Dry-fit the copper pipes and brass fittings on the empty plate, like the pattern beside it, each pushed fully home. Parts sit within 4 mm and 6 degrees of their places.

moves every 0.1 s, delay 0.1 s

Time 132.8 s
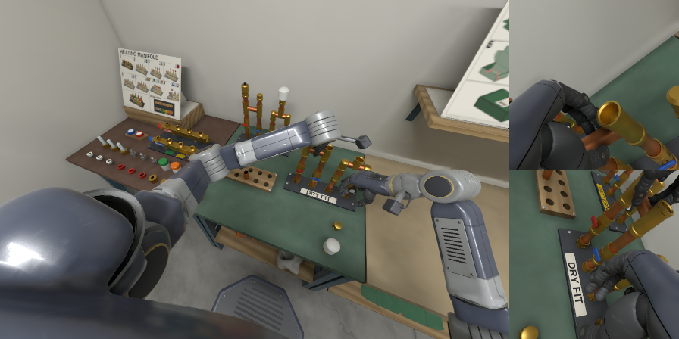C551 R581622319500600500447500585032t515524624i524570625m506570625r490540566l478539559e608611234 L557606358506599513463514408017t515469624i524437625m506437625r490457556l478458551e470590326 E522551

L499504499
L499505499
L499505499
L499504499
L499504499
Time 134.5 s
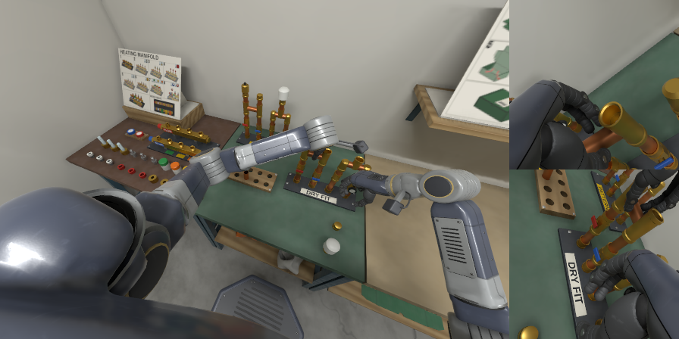C551 R581622319500600500447500585032t515524624i524570625m506570625r490540566l478539559e608611234 L557608358506599513463514408027t515474624i524432625m506432625r490457556l478458551e470590326 E522551

L497476500r500501503l500501503
L496477501m500499500r500502506l500501504
R495499501 L488482504499500500500i500499500r500501505
R489499504 L479489507r500500504l501502504
R479499510 L467495511499501501500r500500502
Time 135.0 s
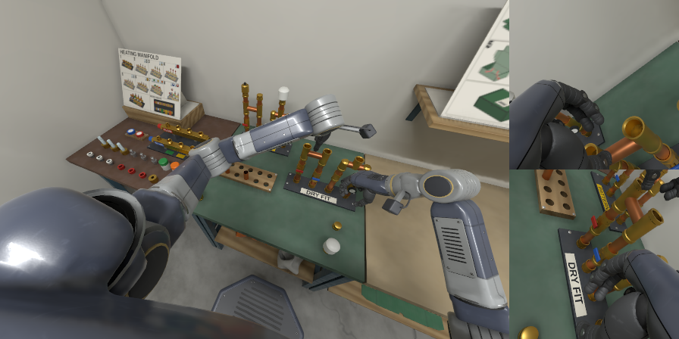C551 R579622320500600500447500585032t515524624i524570625m506570625r490540566l478539559e608611235 L553597360506599512463514408031t515476624i524430625m506430625r490459563l478460556e468586328 E522551

R469500515 L456499515498502501500r500500502l501501503e464505501
R459500520 L448502518498502501500e457508498
R452499523 L444505519498502501500r500500502e456512493
R448499525 L443510519497502501500l500500501e456514489
R447499526 L443515520497502501500e458515485
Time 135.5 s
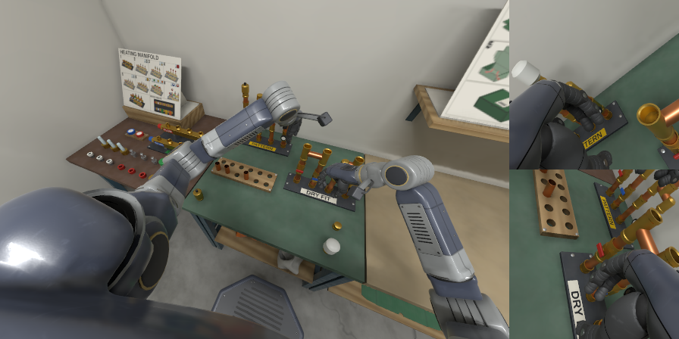C551 R559622330500600500447500585032t515524624i524570625m506570625r490540566l478539559e604608251 L527599368505600509459510409031t515476624i524430625m506430625r490459566l479461559e445592325 E522551

R447499526 L444519520498502501500e460517480
R447499525 L444522519498502502500
R447500525 L443524519498502502500
R448500526e472484537 L444524520498502501500
R448503526e469483534 L445523519498502501500
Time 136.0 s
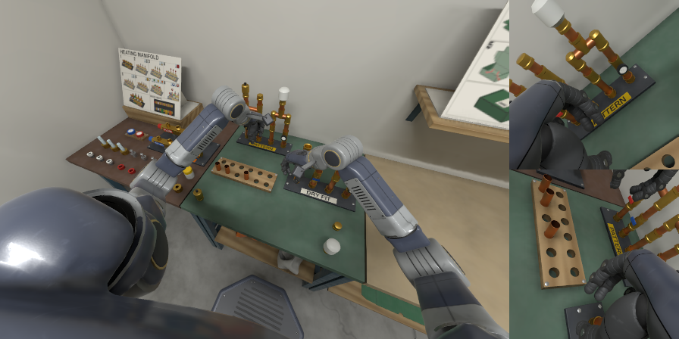C551 R532622343500600500447500585032t515524624i524570625m506570625r490540566l478539559e594603269 L498609378503600504456505410031t515476624i524430625m506430625r490459566l478461560e429599315 E522551

R449508526e464487530 L448522518498502502500
R450517525e461491524 L456519515498501502500
R452524524e459493519 L465515511499501501500
R460528520 L477510507499501501500
R469528515 L487505504
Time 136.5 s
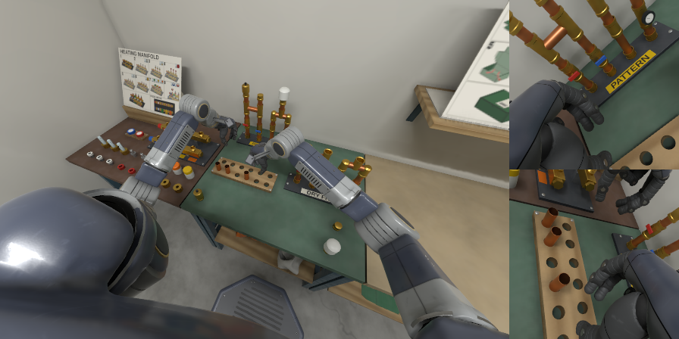C551 R500631358500600499447501585032t515524624i524570625m507570625r490540566l478539559e570595285 L471622388501600500453501412031t515476624i524430625m506430625r490459566l478461560e420603305 E522551

R481521510 L495501501
R490513506
R497506502
hold
hold
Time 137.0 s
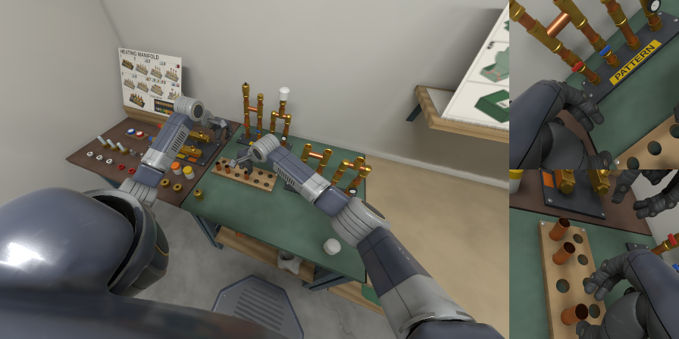C551 R492640363500600500447500585032t515524624i524570625m506570625r490540566l478539559e563595286 L468623389500600500453500412031t515476624i524430625m506430625r490459566l478461560e420603305 E522551

hold
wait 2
L501498498
R502499498 L502498498
hold
hold
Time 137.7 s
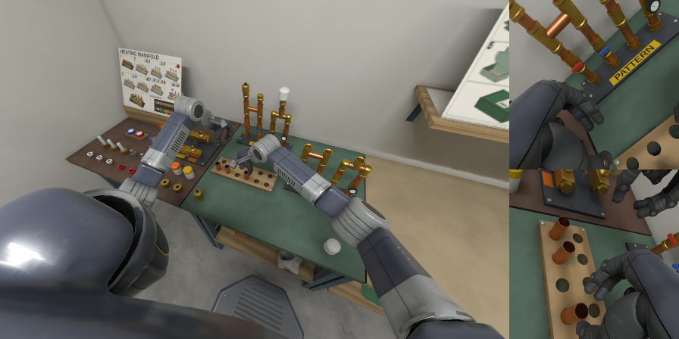C551 R493640363500600500447500585032t515524624i524570625m506570625r490540566l478539559e563595286 L469623388500600500453500412031t515476624i524430625m506430625r490459566l478461560e420603305 E522551

hold
R500501499
R500504499
R500507499
R500510499
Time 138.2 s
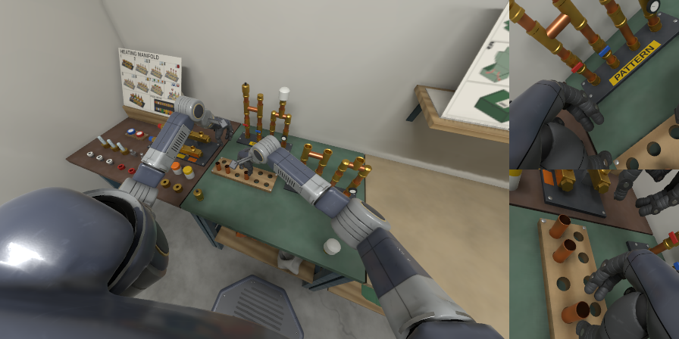C551 R492642363500600500447500585032t515524624i524570625m506570625r490540566l478539559e563596286 L469623388500600500453500412031t515476624i524430625m506430625r490459566l478461560e420603305 E522551

R501512498
R501512498
R501509499
R500504499
R500501499
